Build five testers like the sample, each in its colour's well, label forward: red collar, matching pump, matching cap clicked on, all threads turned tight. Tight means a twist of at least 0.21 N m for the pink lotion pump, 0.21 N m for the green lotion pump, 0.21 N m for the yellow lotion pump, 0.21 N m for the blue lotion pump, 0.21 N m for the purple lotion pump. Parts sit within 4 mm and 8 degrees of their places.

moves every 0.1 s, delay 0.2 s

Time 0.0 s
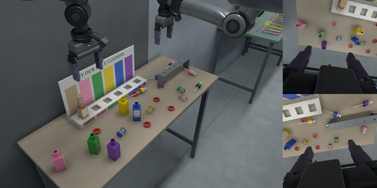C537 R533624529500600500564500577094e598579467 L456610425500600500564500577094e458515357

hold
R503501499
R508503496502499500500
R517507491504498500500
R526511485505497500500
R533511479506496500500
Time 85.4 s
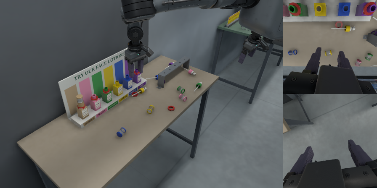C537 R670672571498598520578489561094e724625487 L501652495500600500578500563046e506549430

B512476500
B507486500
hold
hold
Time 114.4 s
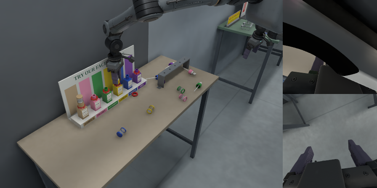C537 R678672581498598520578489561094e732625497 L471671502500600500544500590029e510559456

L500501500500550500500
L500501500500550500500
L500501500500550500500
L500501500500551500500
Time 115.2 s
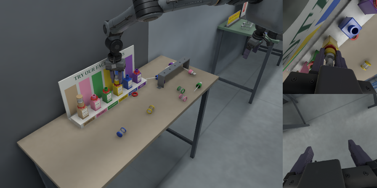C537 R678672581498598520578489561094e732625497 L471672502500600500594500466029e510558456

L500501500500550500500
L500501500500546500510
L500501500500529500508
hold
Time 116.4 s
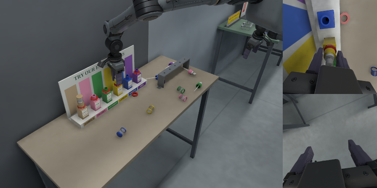C537 R678672581498598520578489561094e732625497 L471672502500600500569500428037e510559456

L501500499500450500500
L500500500500450500500
L500500500500450500500e498499503
L500500500500450500500
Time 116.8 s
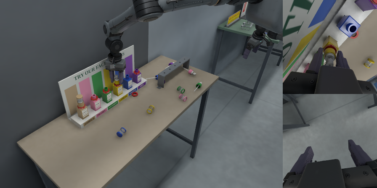C537 R678672581498598520578489561094e732625497 L471672502500600500600500495037e510559456

L500500501500450500500
L500500499500450500500
L500500500500450500500
L500500500500453500479
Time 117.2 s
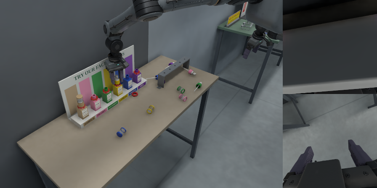C537 R678672581498598520578489561094e732625497 L471672502500600500576500565037e510559456

L500500500500471500500
L500500500500490500500
hold
hold
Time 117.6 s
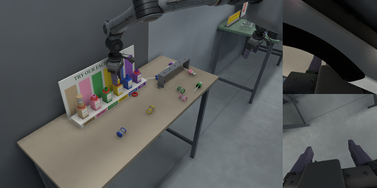C537 R678672581498598520578489561094e732625497 L471672502500600500531501595037e510560456

hold
L500500500500502500500
L500500500500514500500
L500500500500528500500
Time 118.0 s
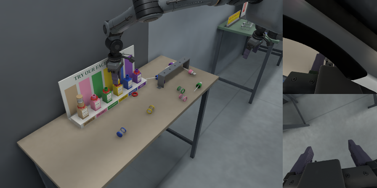C537 R678672581498598520578489561094e732625497 L471672502500600499531501595029e510560456

L500500500500539500500
L500500500500546500500
L500500500500549499500
L500500500500550499500
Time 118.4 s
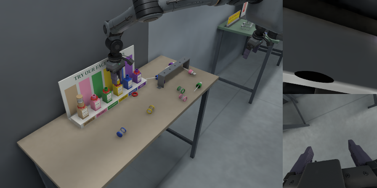C537 R678672581498598520578489561094e732625497 L471672502499600500570501571029e510559456

L501501500500550500500
L501501500500550500500
L501501500500550500500
L500501500499550499500e500498503
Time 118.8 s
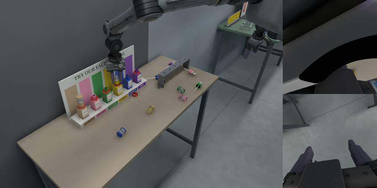C537 R678672581498598520578489561094e732625497 L471672502499600500600501503029e510559456

L500500500499551499500
L500500499500551499500
L501501499500550500500
L501501499500546500510
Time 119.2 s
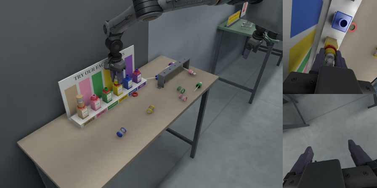C537 R678672581498598520578489561094e732625497 L471672502500600500574500433029e510559456

L500500499499529500508
L500500499499510500500
hold
hold
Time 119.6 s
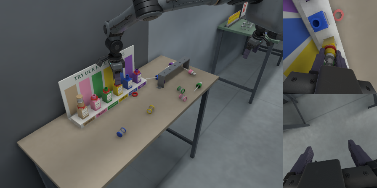C537 R678672581498598520578489561094e732625497 L471672502500600500529500404029e510559456

hold
L500500501500498500500
L500500501500486500500
L500500500500473500500
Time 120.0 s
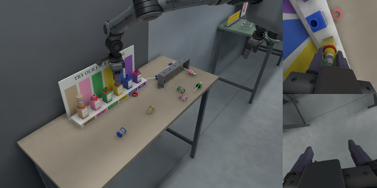C537 R678672581498598520578489561094e732625497 L471672502500600500529500404037e510559456

L500500500500461500500
L500500500500454500500
L501500500500451500500
L500500500500450500500e499498502
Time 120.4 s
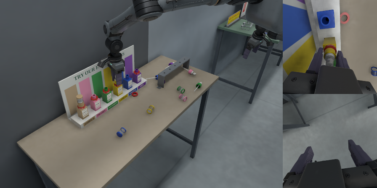C537 R678672581498598520578489561094e732625497 L471672502500600500569500428037e510559456

L500500500500450500500
L500500501500450500500
L501501499500450500500
L500500500500450500500
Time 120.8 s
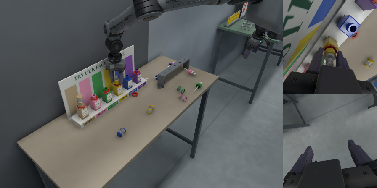C537 R678672581498598520578489561094e732625497 L471672502500600500600500495037e510559457

L499499500500450500500
L500500500500450500500
L500500500500450500500
L500500500500453500480
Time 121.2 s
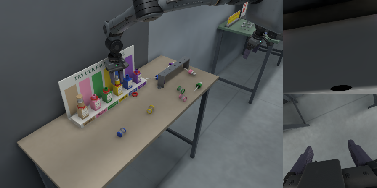C537 R678672581498598520578489561094e732625497 L471672502500600500576500565037e510560456

L500500500500471500500
L500500500500490500500
hold
hold
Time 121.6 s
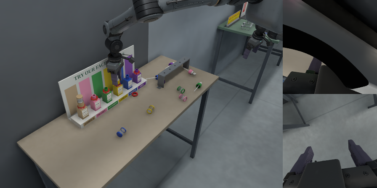C537 R678672581498598520578489561094e732625497 L471672502500600500531500595037e510560456

hold
hold
hold
L500500500500514500500
L500500500500529500500
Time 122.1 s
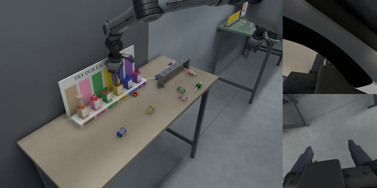C537 R678672581498598520578489561094e732625497 L471672502500600500531500595029e510560456

L500500500500539500500
L500500500500546500500
L500500500500550500500
L500500500500550500500
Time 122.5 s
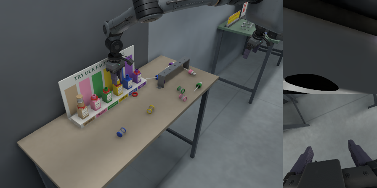C537 R678672581498598520578489561094e732625497 L471672502500600500570500571029e510560456

L500500500500550500500e499496502
L500500500500550500500
L500500500500550500500
L500500500500550500500
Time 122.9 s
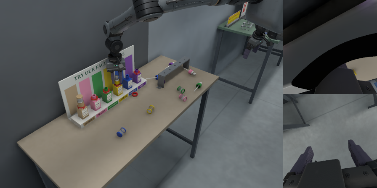C537 R678672581498598520578489561094e732625497 L471672502500600500600500503029e510559456

L500500500500550500500
L500500500500550500500
L500500500499550500500
L500500499499547500510
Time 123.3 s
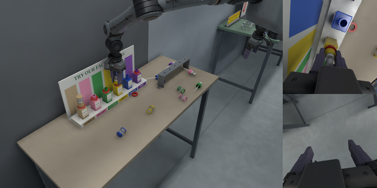C537 R678672581498598520578489561094e732625497 L471672502500600500574500433029e510559456

L500500499500529500508
L500500499500510500500
hold
L500500501500498500500
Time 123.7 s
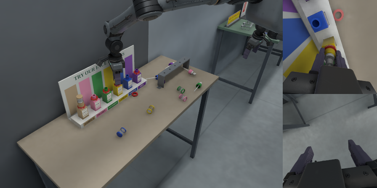C537 R678672581498598520578489561094e732625497 L471672502500600500529500404035e510559457

L500500501500486500500
L500500500500472500500
L500500500500461500500
L500500500500454500500
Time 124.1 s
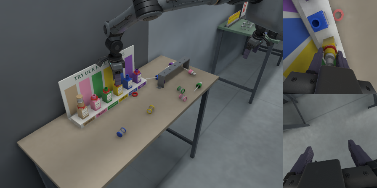C537 R678672581498598520578489561094e732625497 L471672502500600500543500410037e510559457

L500500500500451500500
L501500499500450500500
L500500500500450500500e499497502
L500500500500450500500
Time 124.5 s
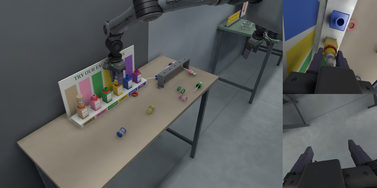C537 R678672581498598520578489561094e732625497 L471672502500600500591500458037e510559456

L500499501500450500500
L500501499500450500500
L500501500500450500500
L500500500500450500500
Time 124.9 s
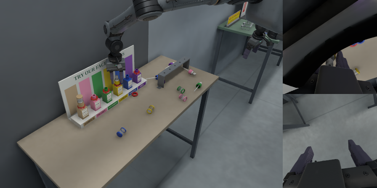C537 R678672581498598520578489561094e732625497 L471672502500600500595500532037e510559457

L500500500500450500500
L500500500500453500480
L500500500500471500500
L500500500500490500500
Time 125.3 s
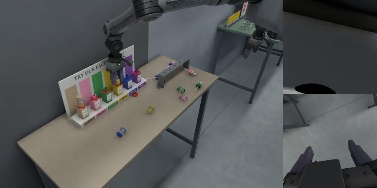C537 R678672581498598520578489561094e732625497 L471673502500600499547500588037e510560456

hold
hold
hold
L500500500500502500500
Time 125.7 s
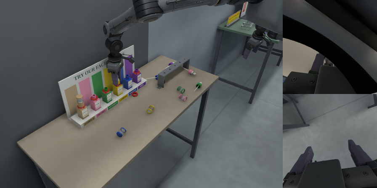C537 R678672581498598520578489561094e732625497 L471672502500600499531501595029e510560456

L500500500500514500500
L500500500500528500500
L500500500500539500500
L500500500500546500500
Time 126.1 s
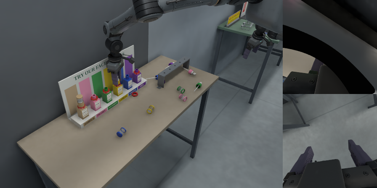C537 R678672581498598520578489561094e732625497 L471673502500600499545501589029e510560456

L500500500500549500500
L500500500500550499500
L500500500500550499500
L501500500500550500500
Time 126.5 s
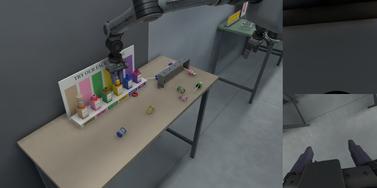C537 R678672581498598520578489561094e732625497 L471673502500600500592500540029e510560456

L501500500500550500500
L501500500500550500500
L500500500499551499500
L500500500499551499500e499497504
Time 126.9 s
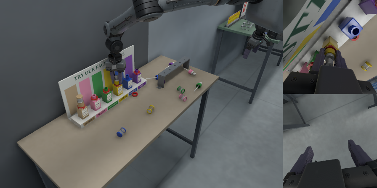C537 R678672581498598520578489561094e732625497 L471673502499600500594501466029e510559456

L501500499500550500500
L501500499500546500510
L500500499500529500508
hold
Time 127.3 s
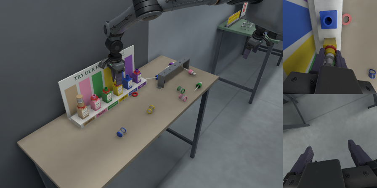C537 R678672581498598520578489561094e732625497 L471673502499600500545501411029e510558457

hold
hold
hold
L500500500499498500500
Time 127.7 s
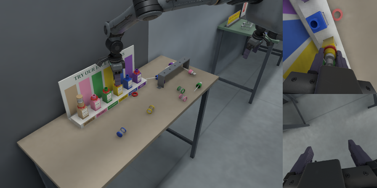C537 R678672581498598520578489561094e732625497 L471673502500600500529501404037e510558457

L500500500499486500500
L500500501500473500500
L500500501501461500500
L500500500500454500500
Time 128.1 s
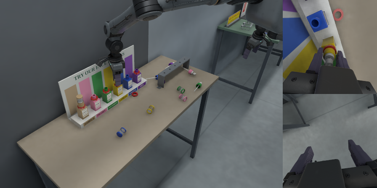C537 R678672581498598520578489561094e732625497 L471673502500600499543500410037e510559457

L500500500500451500500
L500500501500450500500
L500500500500450500500
L500500500500450500500
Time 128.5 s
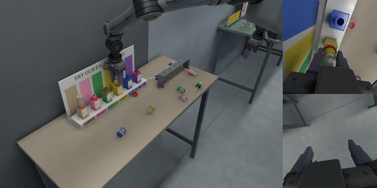C537 R678672581498598520578489561094e732625497 L471673502500600500591500458037e510559457

L501500499500450500500
L501500500500450500500
L500500500500450500500e500498501
L500500500500450500500
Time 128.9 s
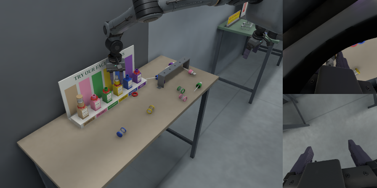C537 R678672581498598520578489561094e732625497 L471673502500600500595500532037e510560456

L499500501500450500500
L500501499500453500480
L500500500500471500500
L500499500500490500500
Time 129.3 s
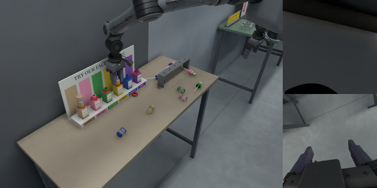C537 R678672581498598520578489561094e732625497 L471673502500600500547500589037e510560457

hold
hold
hold
hold
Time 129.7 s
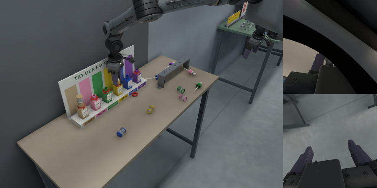C537 R678672581498598520578489561094e732625497 L471673502500600500531500595029e510560456

hold
L500500500500514500500
L500500500500529500500
L500500500500539500500
L500500500500546500500
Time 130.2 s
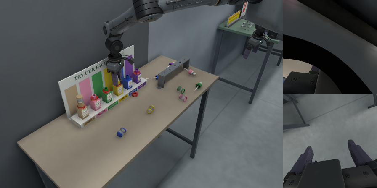C537 R678672581498598520578489561094e732625497 L471673502500600500550500586029e510560456

L500500500500550500500
L500500500500550500500
L500500500500550500500
L500500500500550499500
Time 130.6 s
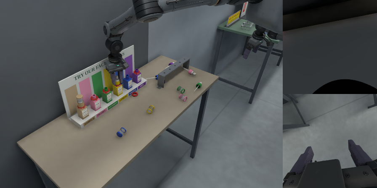C537 R678672581498598520578489561094e732625497 L471673502500600500595500531029e510560456

L500500500500550499500
L500500500500550500500
L501500500500550500500e499497501
L501500500500550500500
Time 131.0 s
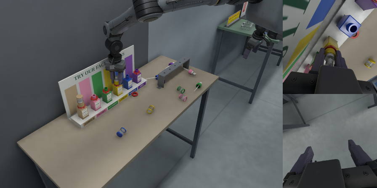C537 R678672581498598520578489561094e732625497 L471673502500600500590500457029e510560457

L500500500500550500500
L500500500500547499510
L500500500499529499508
L501500500499510500500
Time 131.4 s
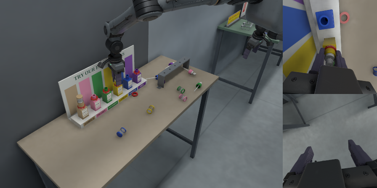C537 R678672581498598520578489561094e732625497 L471673502500600500537500407029e510559457

L501500499
L500500499500498500500
L499500500500486500500
L500500501500472500500
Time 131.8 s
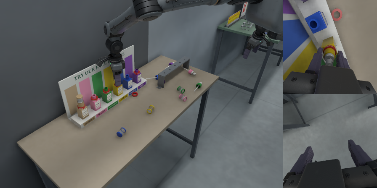C537 R678672581498598520578489561094e732625497 L471673502500600499530499405037e510559457

L500500500500461500500
L500500500500454500500
L500500500500451500500
L500500500500450500500e501498499
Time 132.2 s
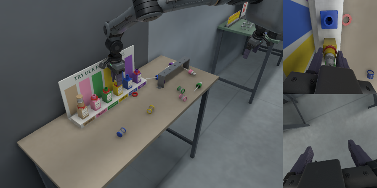C537 R678672581498598520578489561094e732625497 L471673502500600500575500434037e510560457

L500500499500450500500
L500500500500450501500
L500500500500450500500
L500500500500450500500
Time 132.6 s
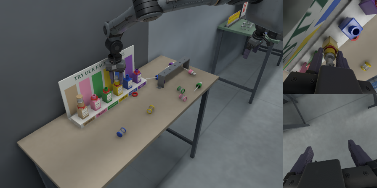C537 R678672581498598520578489561094e732625497 L471673502500600500600500504037e510560457

L500500500500450500500
L500500500500450500500
L500500500500450500500
L500500501500453500479
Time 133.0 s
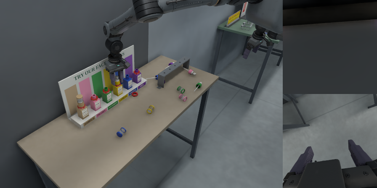C537 R678672581498598520578489561094e732625497 L471673502500600500569500572037e510560456

L500500500500471500500
L500500500500490500500
hold
hold
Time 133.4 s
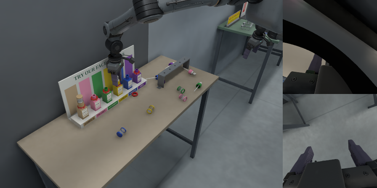C537 R678672581498598520578489561094e732625497 L471673502500600500531500595031e510561456

hold
L500500500500502500500
L500500500500514500500
L500500500500528500500e499495502
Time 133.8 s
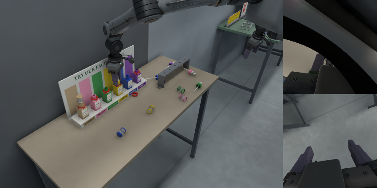C537 R678672581498598520578489561094e732625497 L471673502500600500532500595029e510561456

L500500500500539500500
L500500500500546500500
L500500500500549500500
L500500500500550500500
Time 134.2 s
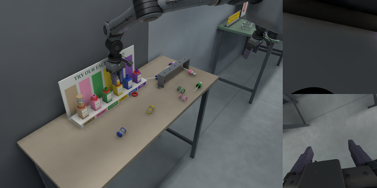C537 R678672581498598520578489561094e732625497 L471673502500600500577500564029e510560457

L500500500500550500500
L500500500500550500500
L500500500500551500500
L500500500500551500500
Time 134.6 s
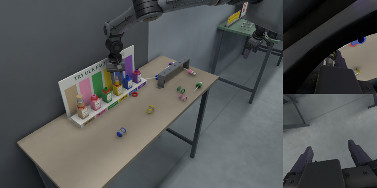C537 R678672581498598520578489561094e732625497 L471673502500600500600500494029e510559457

L500500500500550500500
L500500500500548500500
L500500500500540500500
L500500500500531500500
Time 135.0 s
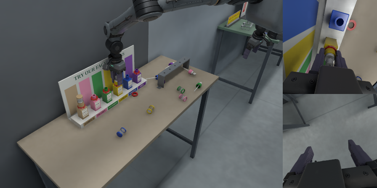C537 R678672581498598520578489561094e732625497 L471673502500600500569500428030e510559457

L500500500500527500500
L500500500500524500500
L500500500500515500500
L500500500500506500500
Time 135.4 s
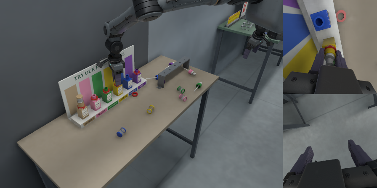C537 R678672581498598520578489561094e732625497 L471673502500600500534500406030e510559457

hold
hold
L500500500500501500513
hold
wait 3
